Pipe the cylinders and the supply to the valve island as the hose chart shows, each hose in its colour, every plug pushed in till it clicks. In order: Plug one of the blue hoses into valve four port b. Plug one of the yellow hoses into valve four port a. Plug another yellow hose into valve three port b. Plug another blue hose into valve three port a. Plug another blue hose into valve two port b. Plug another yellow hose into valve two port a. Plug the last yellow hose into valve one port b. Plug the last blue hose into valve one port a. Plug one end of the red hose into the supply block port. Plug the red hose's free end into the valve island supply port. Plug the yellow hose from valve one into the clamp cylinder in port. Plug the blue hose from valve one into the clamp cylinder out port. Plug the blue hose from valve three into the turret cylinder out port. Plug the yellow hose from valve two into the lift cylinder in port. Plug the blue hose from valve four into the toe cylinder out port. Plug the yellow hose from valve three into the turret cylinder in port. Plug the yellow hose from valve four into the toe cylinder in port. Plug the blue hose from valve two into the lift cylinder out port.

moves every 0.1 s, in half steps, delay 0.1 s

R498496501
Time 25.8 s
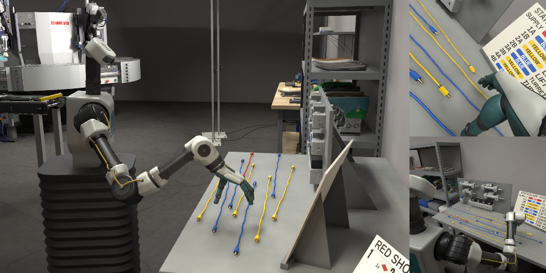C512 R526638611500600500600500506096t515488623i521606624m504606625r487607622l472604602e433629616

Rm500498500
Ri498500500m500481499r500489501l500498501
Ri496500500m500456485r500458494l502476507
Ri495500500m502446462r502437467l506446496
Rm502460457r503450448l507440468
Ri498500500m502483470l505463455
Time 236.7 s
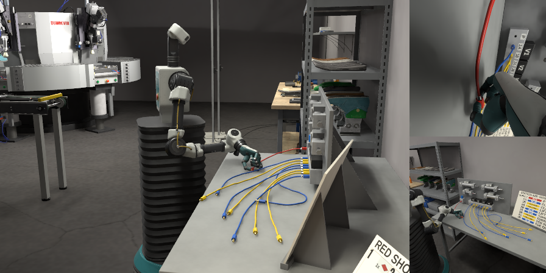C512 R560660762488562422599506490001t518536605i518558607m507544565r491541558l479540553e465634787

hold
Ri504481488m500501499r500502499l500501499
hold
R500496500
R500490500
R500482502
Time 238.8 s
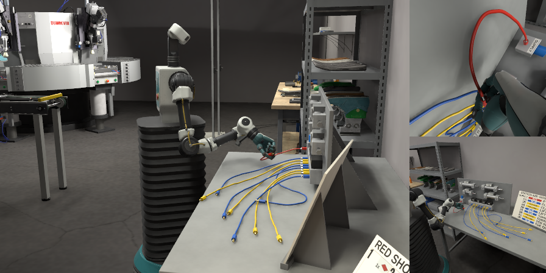C512 R583645767520546413582541540000t517540603i520551605m507545562r490543556l478542551e482634785

R537494509490470516500
R537496507490470516500t504517490i504484489
R537496507491470518500t504518489
R537496507491470518500i504483488
R539496508492470516500t504519488i504483487
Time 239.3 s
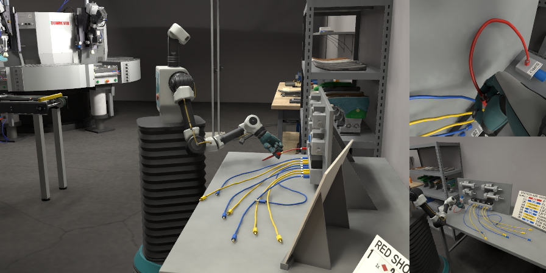C512 R594644769536543417560558556000t517541605i519550607m507545562r490543556l478542551e490633785

R539496508492470516500t504520487i504482486
R541496508489468518500
R544498507489468518500
R546500506492470516500
R550500505492470516500t504520486
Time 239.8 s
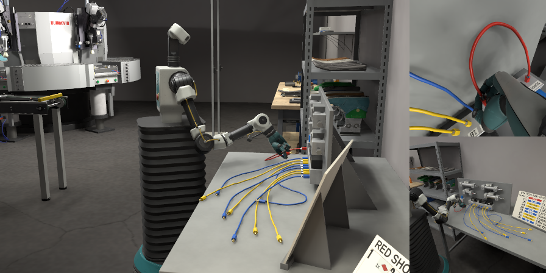C512 R606645771551543426533571563000t517541605i520550608m507545562r490543556l478542551e501630787

R553504503492474516500
R555506502493480513500
R544504499496488507500
R521500499500494502500i504481485
Rt504518487i504483486
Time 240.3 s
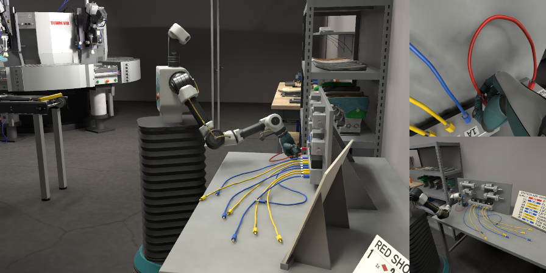C512 R620647771559545433513577563000t517542606i520550608m507545562r490543556l478542551e515625792

Rt503515491i503486490r499500499
Rl501500500
hold
hold
R497494503
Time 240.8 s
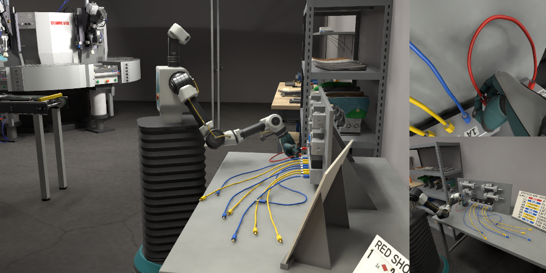C512 R619647771560545433513576563000t517542606i519550608m507545562r489543555l478542551e515625792

hold
hold
hold
R480492505501508496500
R461490507502516490500
R450486508503524486500
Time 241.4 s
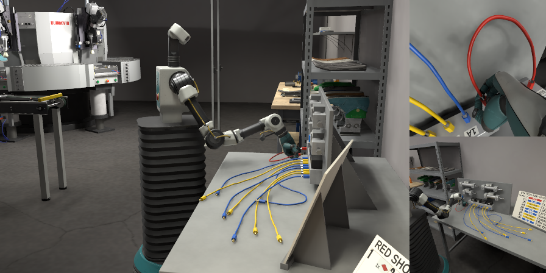C512 R617646771558544431517576563000t517542606i519550608m507545562r489543555l478542551e511627792

R449480508504530484500
R451476506506532483500t503516490i503485489
R453476505506534483500t504518488i504483487
R456474503504534483500t504519486i504482485
R460474502504534483500t504517488i504483487
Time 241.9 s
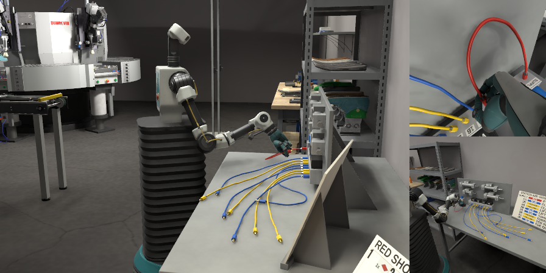C512 R604641772544540420544568558000t517542606i519550608m507545562r489543555l478542551e502632792

R460474502506534483500t504517489i504484488
R463472501506534483500t503515490i503486489
R463472501504534483500t503515491
R463472499504534483500t504516490i504485489
R464472497504534483500
